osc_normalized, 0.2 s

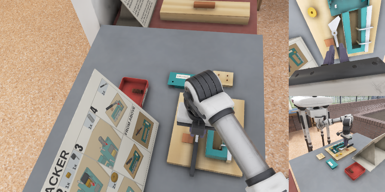R 675 78 71, 0 0 -100, -99 -11 0, 16. Base. Camera 639 393 741, 28 -49 -83, -94 -33 -13

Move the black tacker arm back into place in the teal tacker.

[0.003, -0.001, -0.069, 0.000, 0.000, 0.000, 0.71, 0.000, 0.000, 0.000]
